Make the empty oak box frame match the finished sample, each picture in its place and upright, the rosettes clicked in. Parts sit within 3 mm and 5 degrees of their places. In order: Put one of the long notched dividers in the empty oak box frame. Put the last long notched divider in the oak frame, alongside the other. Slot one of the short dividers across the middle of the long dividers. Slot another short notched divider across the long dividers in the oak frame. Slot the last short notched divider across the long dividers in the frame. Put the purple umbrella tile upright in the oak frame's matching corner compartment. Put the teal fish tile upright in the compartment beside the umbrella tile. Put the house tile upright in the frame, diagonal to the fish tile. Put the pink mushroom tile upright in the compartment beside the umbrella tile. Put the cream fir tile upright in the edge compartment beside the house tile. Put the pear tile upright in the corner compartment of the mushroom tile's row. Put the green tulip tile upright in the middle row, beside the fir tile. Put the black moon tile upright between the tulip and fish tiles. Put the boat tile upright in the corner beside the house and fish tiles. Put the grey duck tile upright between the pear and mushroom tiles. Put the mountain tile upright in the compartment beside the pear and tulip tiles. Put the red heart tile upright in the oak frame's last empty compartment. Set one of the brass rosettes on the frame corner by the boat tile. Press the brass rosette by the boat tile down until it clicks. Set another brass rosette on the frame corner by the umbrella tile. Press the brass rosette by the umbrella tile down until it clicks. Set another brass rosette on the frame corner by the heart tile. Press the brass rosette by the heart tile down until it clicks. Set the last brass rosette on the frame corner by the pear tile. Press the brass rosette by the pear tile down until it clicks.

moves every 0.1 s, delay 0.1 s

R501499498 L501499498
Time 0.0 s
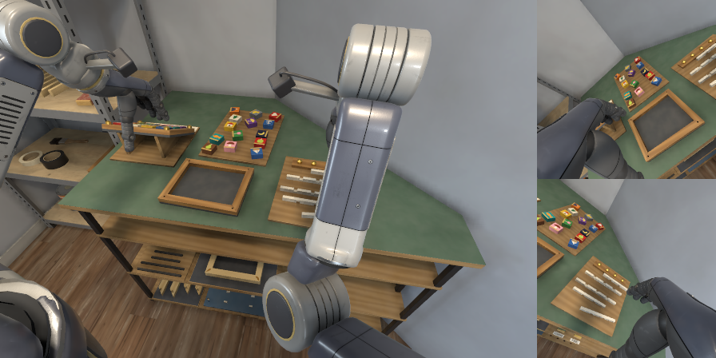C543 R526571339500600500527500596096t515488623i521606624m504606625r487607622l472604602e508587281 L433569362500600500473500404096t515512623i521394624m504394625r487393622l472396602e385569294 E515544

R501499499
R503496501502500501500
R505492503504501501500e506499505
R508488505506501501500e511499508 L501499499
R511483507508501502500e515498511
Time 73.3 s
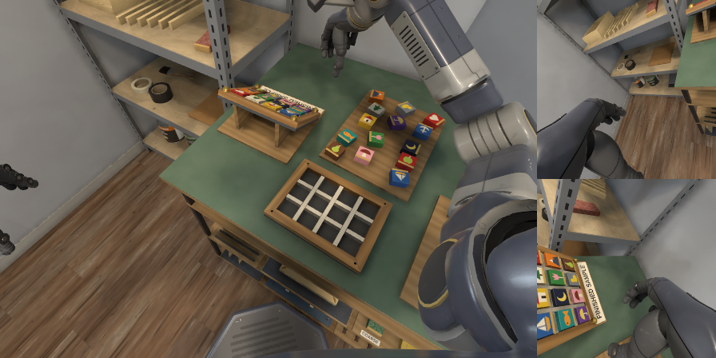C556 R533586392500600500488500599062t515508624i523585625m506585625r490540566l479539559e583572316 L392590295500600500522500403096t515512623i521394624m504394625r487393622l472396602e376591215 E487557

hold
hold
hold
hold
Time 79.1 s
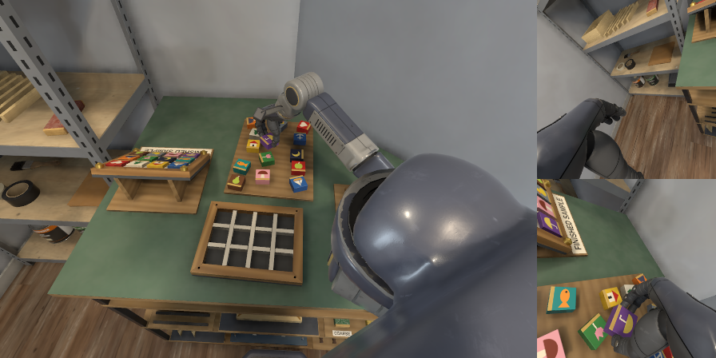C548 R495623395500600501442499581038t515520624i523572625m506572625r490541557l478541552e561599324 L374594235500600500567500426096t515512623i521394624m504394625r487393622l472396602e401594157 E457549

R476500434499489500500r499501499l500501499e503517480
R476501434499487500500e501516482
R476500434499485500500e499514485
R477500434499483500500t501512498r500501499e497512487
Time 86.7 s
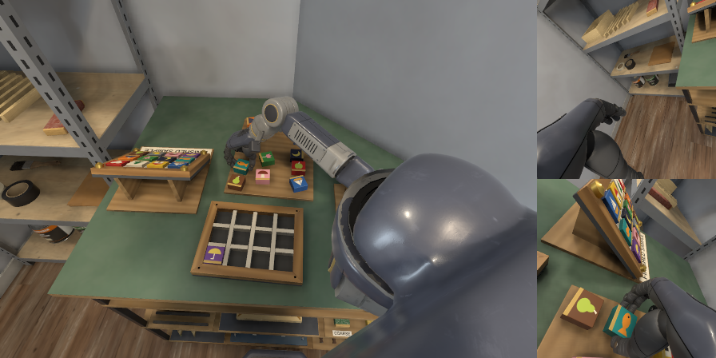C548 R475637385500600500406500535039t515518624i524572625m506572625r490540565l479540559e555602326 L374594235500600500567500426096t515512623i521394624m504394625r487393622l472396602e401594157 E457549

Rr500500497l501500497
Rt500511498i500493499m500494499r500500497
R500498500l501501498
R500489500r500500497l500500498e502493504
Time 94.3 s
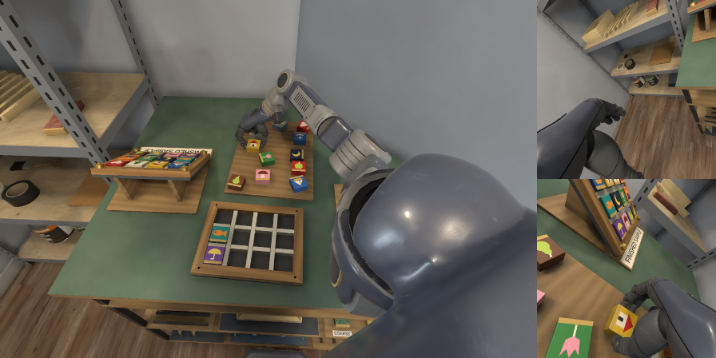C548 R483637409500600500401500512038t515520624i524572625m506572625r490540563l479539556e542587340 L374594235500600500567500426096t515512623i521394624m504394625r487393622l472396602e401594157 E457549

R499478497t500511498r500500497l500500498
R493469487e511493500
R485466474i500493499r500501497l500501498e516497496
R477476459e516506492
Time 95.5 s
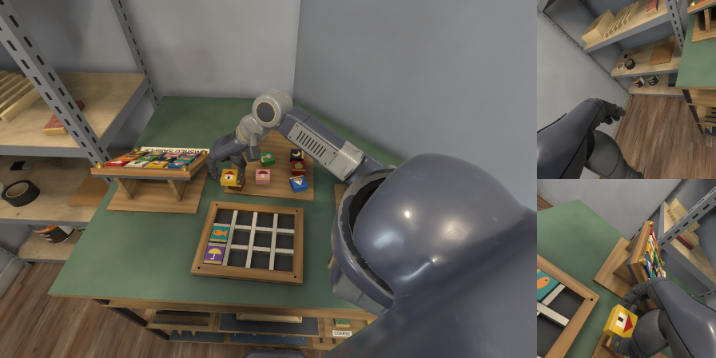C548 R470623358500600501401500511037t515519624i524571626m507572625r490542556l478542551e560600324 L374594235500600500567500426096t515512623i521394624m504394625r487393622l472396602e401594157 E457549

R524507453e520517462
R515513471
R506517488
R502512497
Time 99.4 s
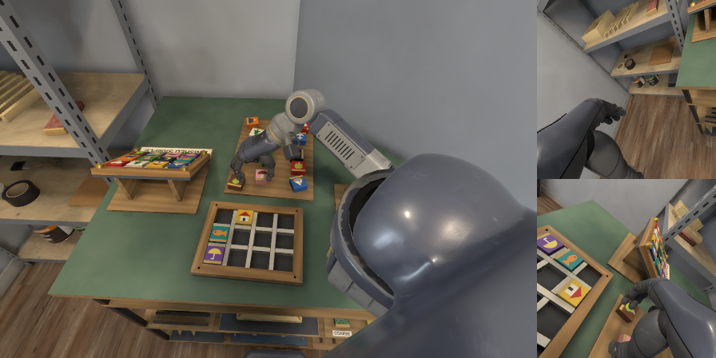C548 R488624364500600499400500506056t516511624i524582626m507583625r490540564l478540558e568600318 L374594235500600500567500426096t515512623i521394624m504394625r487393622l472396602e400594157 E457549

R510519529e494499506
R505520510
R502513501l500499501
hold
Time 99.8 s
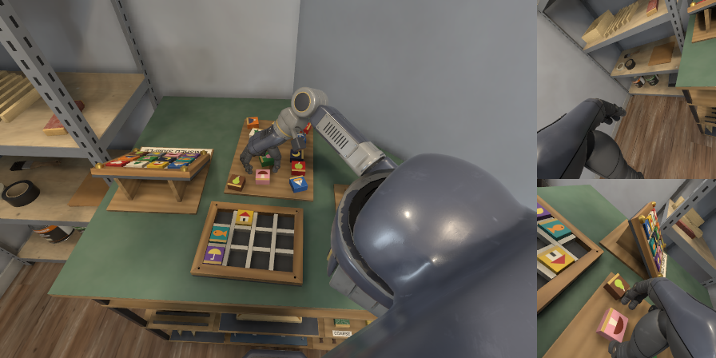C548 R491632375500600500400500504056t516511624i524582626m507583625r490540566l479540559e566599321 L374594235500600500567500426096t515512623i521394624m504394625r487393622l472396602e401594157 E457549

R500500499500500500500
hold
R501500499t499504500i500496500m500496500
R501506498500499500500t499505500i500495500m500495500
R500513498500498500500i500495500m500495500
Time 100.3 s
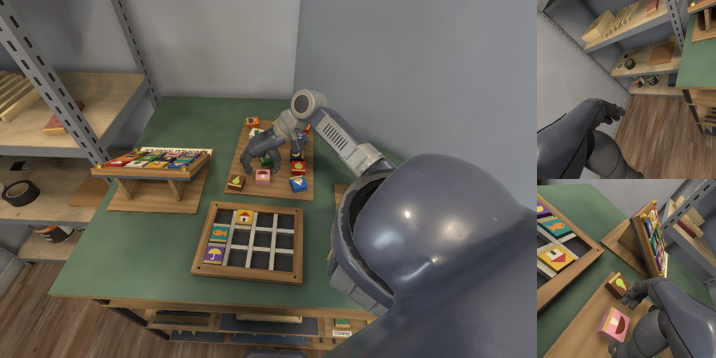C548 R491632375500600500400500504055t515512624i524581626m507582626r490540566l479539560e565599321 L374594235500600500567500426096t515512623i521394624m504394625r487393622l472396602e401594157 E457549

R500512499t500504500i500495500m500495500
R500507499t500504500i500494500m500495500
R501503499t500504500i500494500m500495500
Rt500504500i500494500m500495500
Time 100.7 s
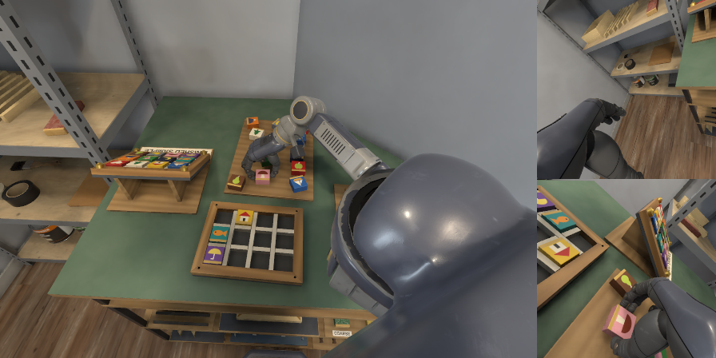C548 R491637375500600500400500502043t515517625i524574626m507575626r490540566l479539560e565601319 L374594235500600500567500426096t515512623i521394624m504394625r487393622l472396602e401594157 E457549

Rt500499500i500499500m500494500
Rt501503499i499497499m500499499
Rt501508499i499496499m500498499r500500499l500501499
Rt501514498i499494499m500497499r500500497l501500497
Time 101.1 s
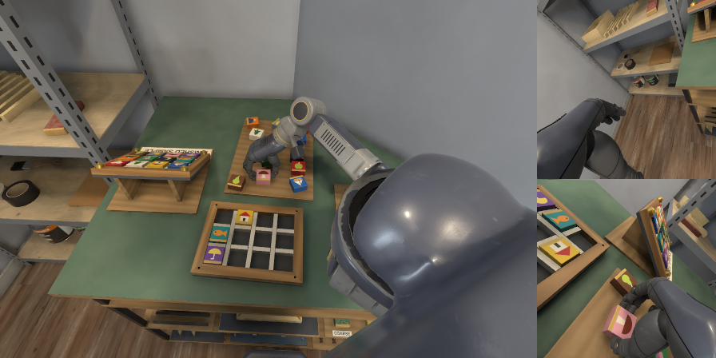C548 R491637375500600500400500502040t515516625i524571626m507571626r490540566l479539560e565602319 L374594235500600500567500426096t515512623i521394624m504394625r487393622l472396602e401594157 E457549

Rm499496499l501501497
Rt501513498i499493499m499494499r500500497
Rm500494498r500500497l501501497
R500498499m500494498
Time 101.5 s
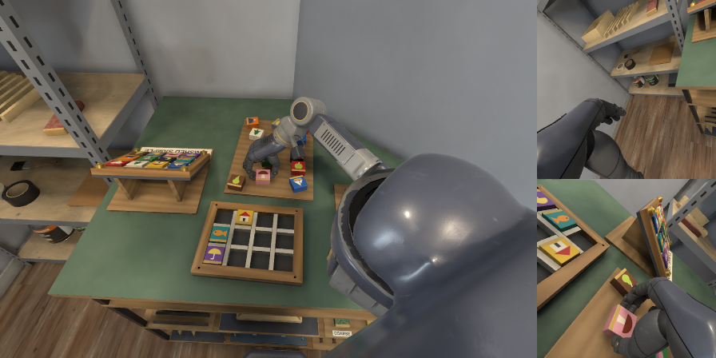C548 R491637375500600500400500502038t515519624i524571626m506572626r490540563l479540557e565602319 L374594235500600500567500426096t515512623i521394624m504394625r487393622l472396602e401594157 E457549

R500488499r500500497l500500498
R499476498r500501497l500500498
R491463491e503486510
R480455482500501500500r500501497l500501498e501483514
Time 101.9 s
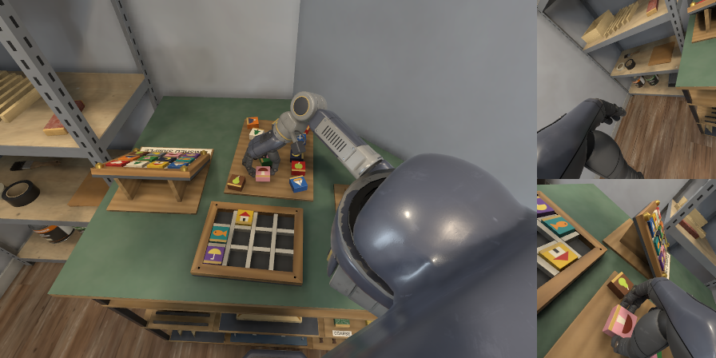C548 R491632374500600500400500502037t515519624i523571626m506571625r490540559l479540554e565600321 L374594235500600500567500426096t515512623i521394624m504394625r487393622l472396602e401594157 E457549

R468458470500502500500e496487514
R460467460500503500500e491492513
R460475452500503500500t500513498r500501499l500501499e489496511
R465482447500503501500e488498509
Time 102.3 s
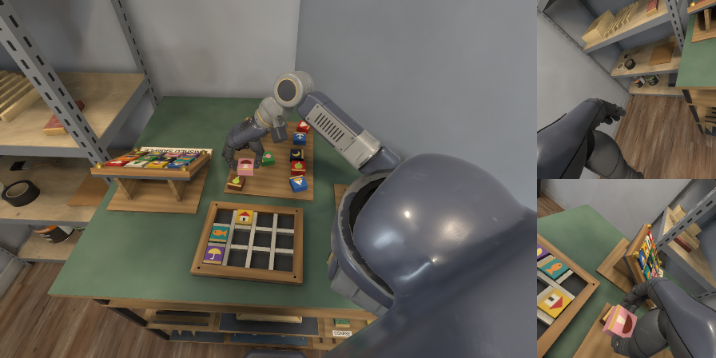C548 R478615362500600500400500505037t515519624i523571626m506571625r490541557l478541552e563594327 L374594235500600500567500426096t515512623i521394624m504394625r487393622l472396602e400594157 E457549

R477492441500502501500e494504501
R492503437500502500500e500511492
R508515438499502500500e510521477
R520525442e519528462
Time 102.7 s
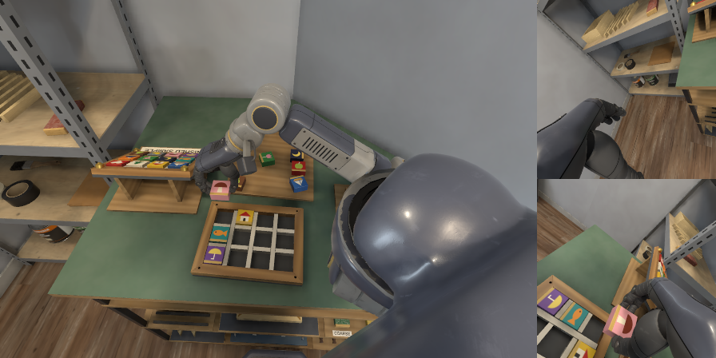C548 R467611337500600501400500508037t514519624i523571626m506571625r490542556l478542551e561596327 L374594235500600500567500426096t515512623i521394624m504394625r487393622l472396602e401594157 E457549

R524529448e523528451
R521529455500501500500e523522448
R513526472
R505522488
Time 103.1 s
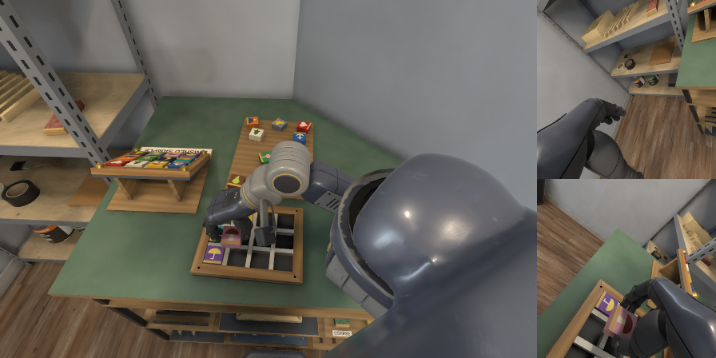C548 R476623314500600501401500510037t514519624i523571626m506571625r490542556l478542551e570607307 L374594235500600500567500426096t515512623i521394624m504394625r487393622l472396602e400594157 E457549

R502513497499499500500
R501504500
hold
hold
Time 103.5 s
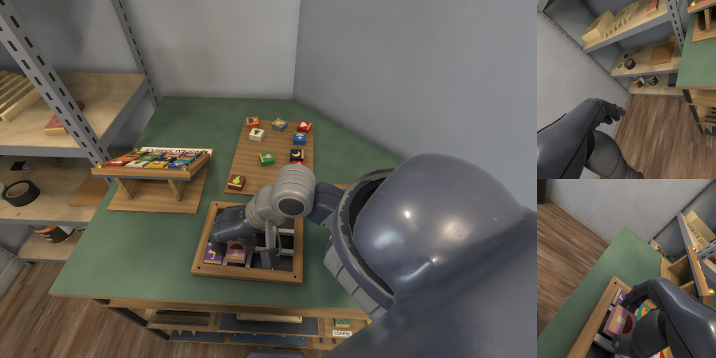C548 R477629311500600500401500510037t514519624i523571626m506571625r490542556l478542551e574608300 L374594235500600500567500426096t515512623i521394624m504394625r487393622l472396602e401594157 E457549

R501504499498501500500
R501508499497501500500
R500508500498501500500
R500507500e504495503
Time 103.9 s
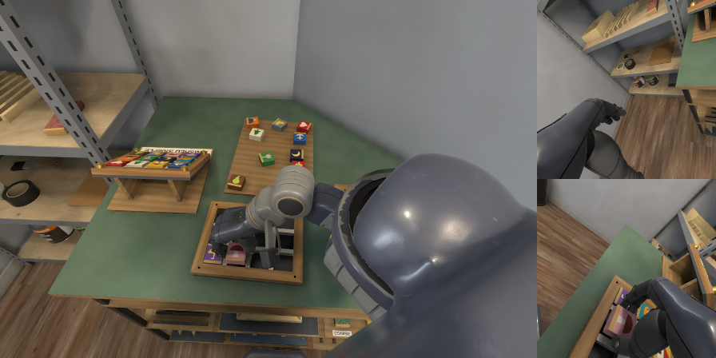C548 R477631311500600497401500511037t514519624i523571626m506571625r490542556l478542551e574609299 L374594235500600500567500426096t515512623i521394624m504394625r487393622l472396602e401594157 E457549

R501505499e506491506
R502504499e505492505
Re503495502
hold
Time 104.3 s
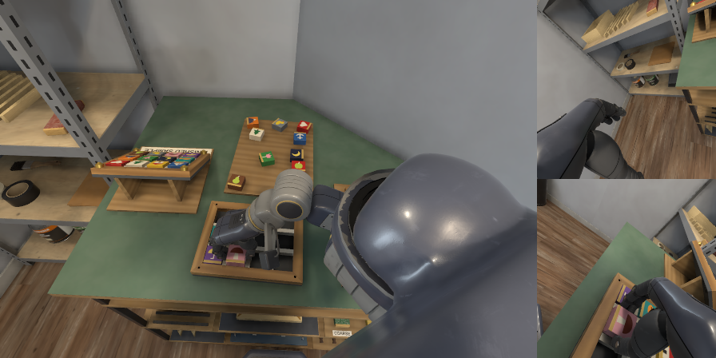C548 R477634311500600497401500511037t514519624i523571626m506571625r490542556l478542551e576606300 L374594235500600500567500426096t515512623i521394624m504394625r487393622l472396602e400593157 E457549

hold
R500500500
Rt501509499i500495499m500496499r500501500
R501499500t500503500i500498500m500499500e501497503
R501498499t500499500i500501500m500501500r500499500e502493507
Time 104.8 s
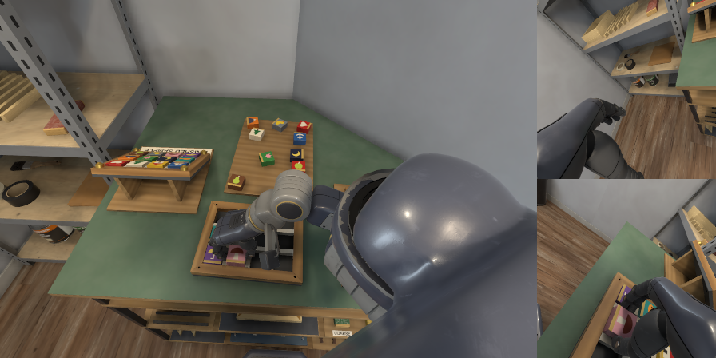C548 R477634311500600497401500511038t514519624i524571626m506571625r490542556l478542551e576605301 L374594235500600500567500426096t515512623i521394624m504394625r487393622l472396602e400594157 E457549

R501498499t500498500i500502500m500502500r500499500e503490509
R501498500t500497500i500504500m500503500e503491509
R501497500t500496500i500505500m500504500e501495506
R501494499t501494500i500510500m500509500r500500503l501498502e499498504
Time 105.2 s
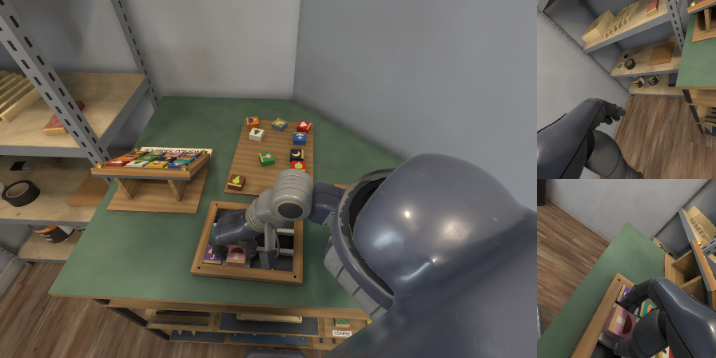C548 R477633311500600497401500511042t514516625i524573626m506574626r490542556l478542551e577602304 L374594235500600500567500426096t515512623i521394624m504394625r487393622l472396602e400594157 E457549

R501486499t501496500i500508500r500499504l501497503e496498507
R501479504500502500500r500499507l500498505e495497511
R503479524500511500500i500501500
R504483545500520500500r500500504l500500503
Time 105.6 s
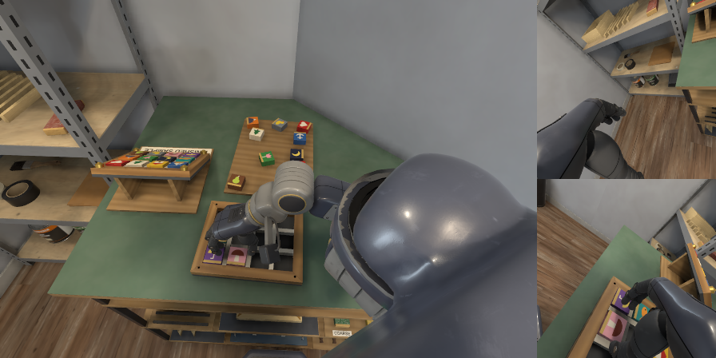C548 R477628312500600497401500513056t515511625i524583626m506582626r491541561l479539554e576601307 L374594235500600500567500426096t515512623i521394624m504394625r487393622l472396602e400593157 E457549

R505491558500526500500e490505507
R506497564501529499500r500500502l501500502e488507507
R506499566501530500500e487503511
R506500567501530500500l500500502e487499517
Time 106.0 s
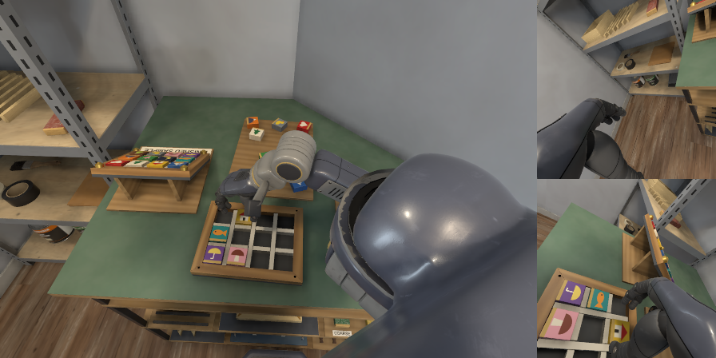C548 R479623336499600497412501548057t515511625i524583626m506583626r491541565l479539558e573602311 L374594235500600500567500426096t515512623i521394624m504394625r487393622l472396602e400594157 E457549

R506500567501530499500e484496522
R506500567502530499500e481494524
R506500567502530499500e479492525
R506500567502530499500e476489527
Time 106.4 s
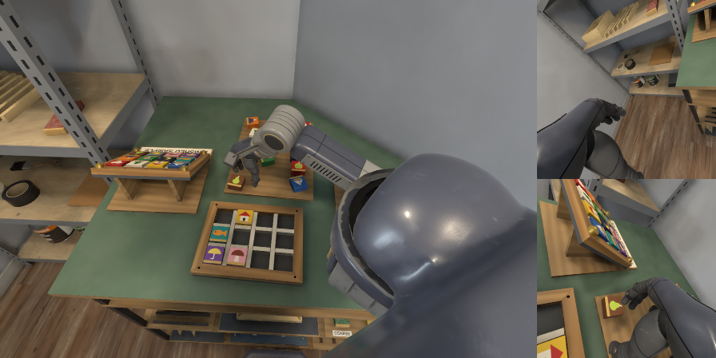C548 R481623366499600498442501582057t515511625i524583626m506583626r491540566l479539559e566600320 L374594235500600500567500426096t515512623i521394624m504394625r487393622l472396602e400594157 E457549

R506499567502530500500e473486528
R506499568502530500500e469484528
R505500568501531499500e464480529
R505501566501530499500e460477528
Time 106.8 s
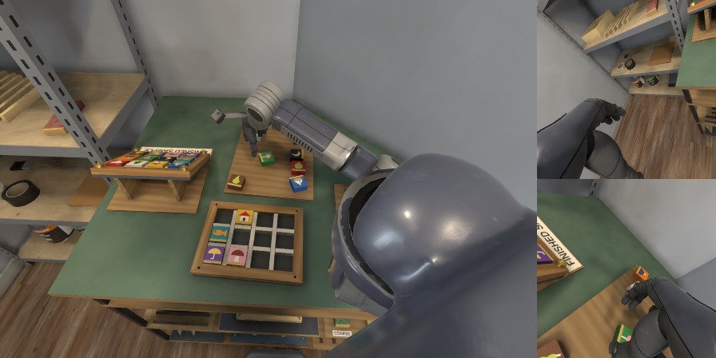C548 R484623395499600499484501599057t515511625i524583626m506583626r491541566l479539559e554594332 L374594235500600500567500426096t515512623i521394624m504394625r487393622l472396602e401594157 E457549

R505506560502527499500e458479523
R505512552502523499500
R504518531502514499500
R502520511502506499500
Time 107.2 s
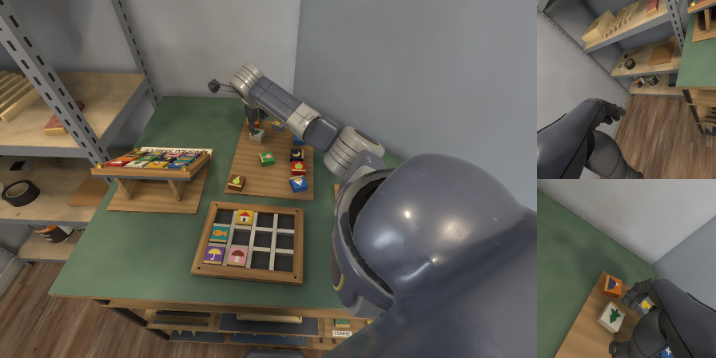C548 R486626422499600499525502597057t515511625i524583626m506583626r491541566l479539559e536585342 L374594235500600500567500426096t515512623i521394624m504394625r487393622l472396602e401594157 E457549

R502513501
hold
R501500499
hold
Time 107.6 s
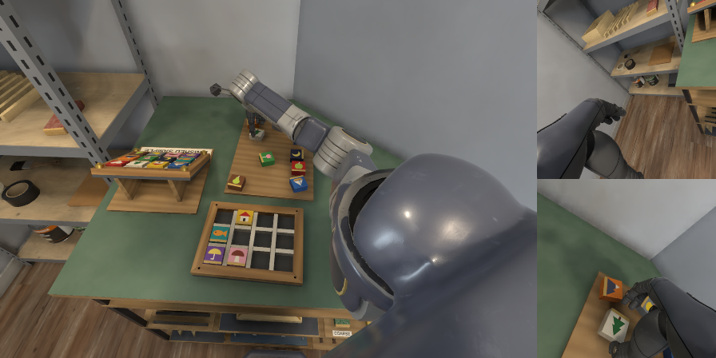C548 R486632425500600500530500595057t515511625i524583626m506583626r491541566l479539559e533586342 L374594235500600500567500426096t515512623i521394624m504394625r487393622l472396602e401594157 E457549

hold
hold
R500499499
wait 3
Re501494503
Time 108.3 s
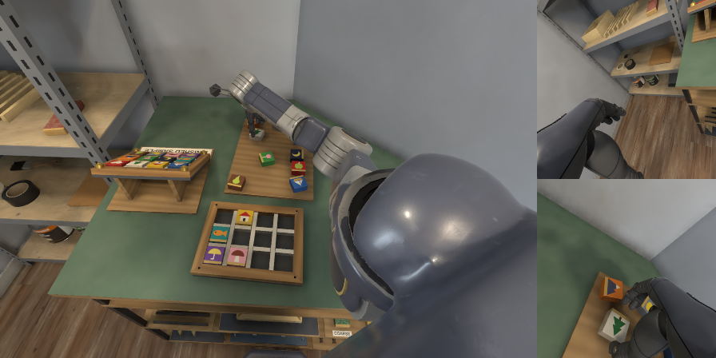C548 R486632425500600500530500595057t515511625i524583626m506583626r491541566l479539559e533587342 L374594235500600500567500426096t515512623i521394624m504394625r487393622l472396602e401594157 E457549

R500499499e505486505
Re506481506
Re505479506
Re504478506
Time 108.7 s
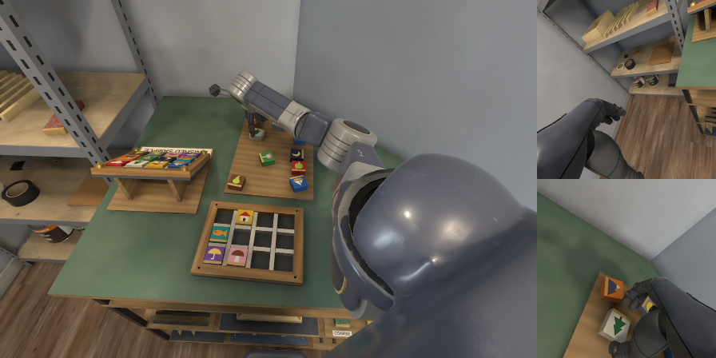C548 R486632425500600500530500595057t515511625i524583626m506583626r491541566l479539559e535581344 L374594235500600500567500426096t515512623i521394624m504394625r487393622l472396602e401594157 E457549

Re502478506
Re501478505
Re500477504
R501499499e497481504
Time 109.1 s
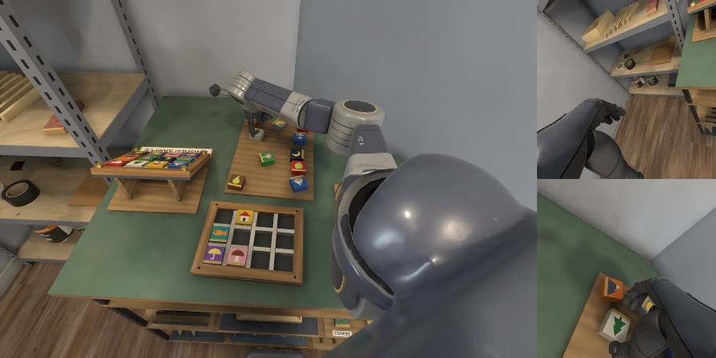C548 R486632425500600500530500595057t515511625i524583626m506583626r491541566l479539559e537572346 L374594235500600500567500426096t515512623i521394624m504394625r487393622l472396602e401594157 E457549

Re498487502
hold
hold
hold
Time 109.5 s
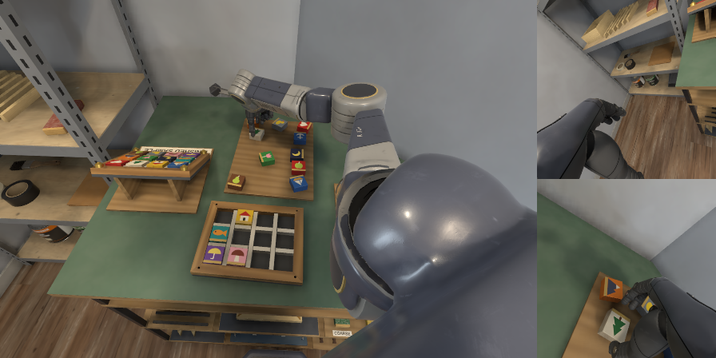C548 R486631425500600500530500595057t515511625i524583626m506583626r491541566l479539559e537565347 L374593235500600500567500426096t515512623i521394624m504394625r487393622l472396602e401593157 E457549

hold
R501507498t500505500i500496500m500495500
R501514498499501500500
R501512499i500496500m500495500
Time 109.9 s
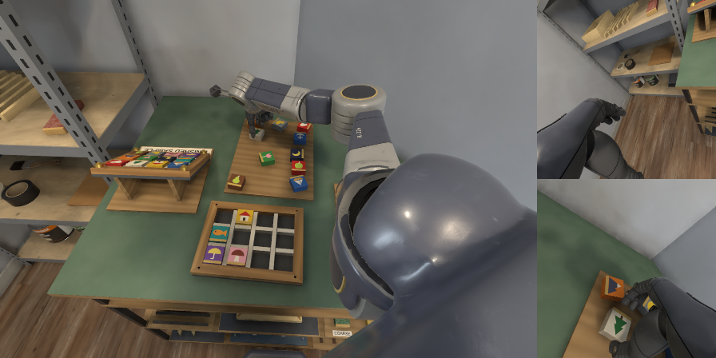C548 R486634425500600500530500595052t515513625i524581626m506580626r491541566l479539559e537566347 L374593235500600500567500426096t515512623i521394624m504394625r487393622l472396602e400593157 E457549

R501506500t500504500i500494500m500494500
R501503499t500504500i500494500m500494500
Rt500504500i500493500m500494500
Rt500504500i500493500m500494500
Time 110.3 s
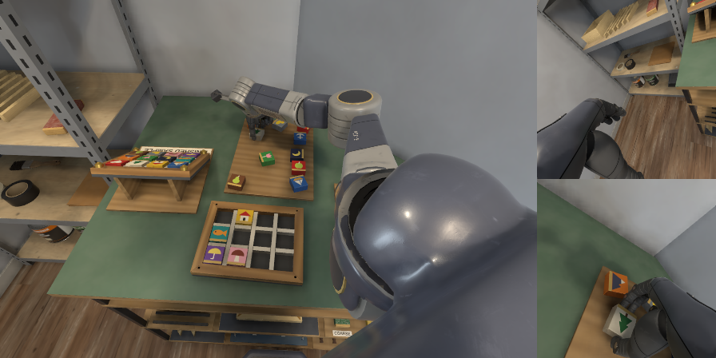C548 R486637424500600499531501595041t515518625i524574626m506573626r491541566l479539559e536568347 L374593235500600500567500426096t515512623i521394624m504394625r487393622l472396602e401593157 E457549

Rt500499500i500493500m500499500
Rt500505499i500497499m500498499
Rt501511498i499497498m500497498r499500498l500500498
Rt501516497i499496498m500495498r499500497l501500497
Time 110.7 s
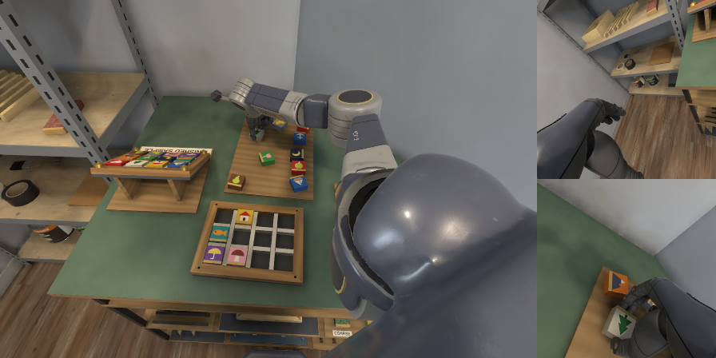C548 R486637425500600499531501595039t515517625i524570626m506571626r491541566l479539559e536568347 L374593235500600500567500426096t515512623i521394624m504394625r487393622l472396602e401593157 E457549

Rt501513498
Ri499493499m500494498r500500497l501501497
R500497499r500500497
R500487499t501512498l500500498
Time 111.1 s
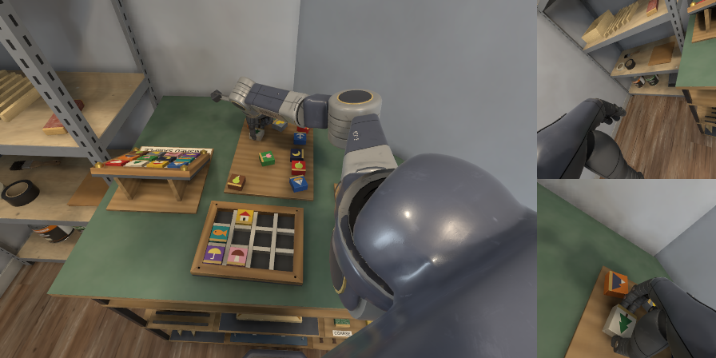C548 R486637424500600499531501595038t515519624i524571625m507571625r490540562l479540556e536568347 L374593235500600500567500426096t515512623i521394624m504394625r487393622l472396602e401593157 E457549

R501476497500498500500r500501497l500500498
R502468489500489500500
R503466479500478500500r500501497l500501498e538481493
R505478470500468500500e546488488
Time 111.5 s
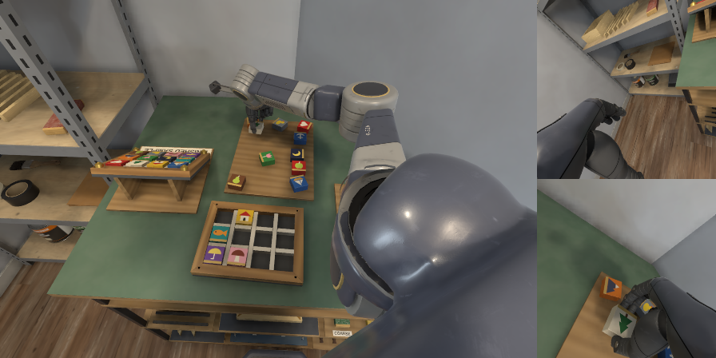C548 R486626421500600500519500598037t515519624i524571626m507571625r490541559l479540553e541564346 L375593235500600500567500426096t515512623i521394624m504394625r487393622l472396602e401593157 E457549

R505493463500461500500e549500482
R504500461499459501500m499494499r500501498l500501499e544506480
R503500462499459501500e537506480
R503500462500458501500e533508479
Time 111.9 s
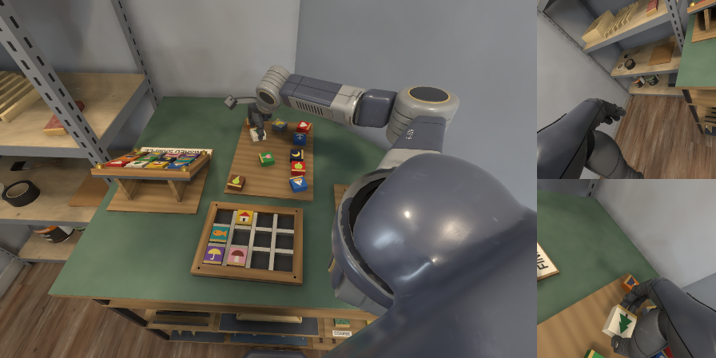C548 R488623406501600500463501593037t515519624i524571626m506571625r490542557l478541552e561562339 L374594235500600500567500426096t515512623i521394624m504394625r487393622l472396602e401594157 E457549

R504500461500458501500
R504499461499458501500
R504499461499458500500
R503500461499458500500
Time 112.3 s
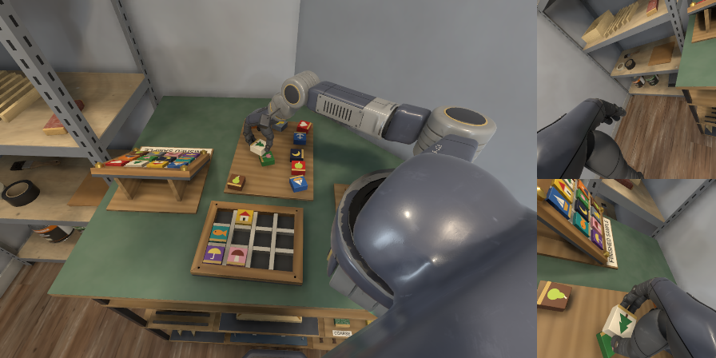C548 R489622390500600500415500553037t515519624i523571626m506571625r490542556l478541551e573567331 L374593235500600500567500426096t515512623i521394624m504394625r487393622l472396602e400593157 E457549

R503500462499458501500e501515495
R504500462499458501500e498509499
R504500461499458501500e494507503
R503500460499458500500e492503506
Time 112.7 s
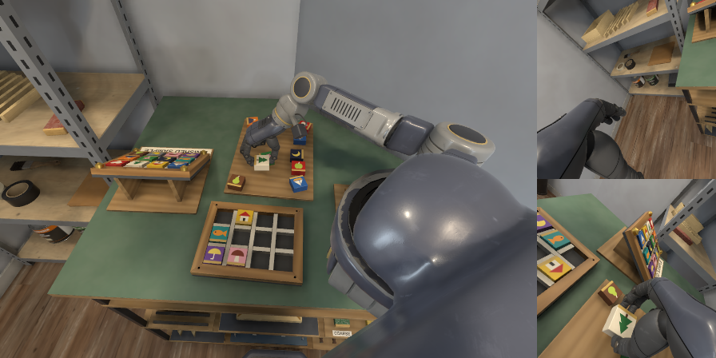C548 R491623373500600500400500492037t515519624i523571626m506571625r490542556l478541551e575573328 L374594235500600500567500426096t515512623i521394624m504394625r487393622l472396602e400594157 E457549

R503500461499458500500e490501508
R503500461499458500500e488500510
R504500461499458500500e486499511
R504499461499458500500e485497512
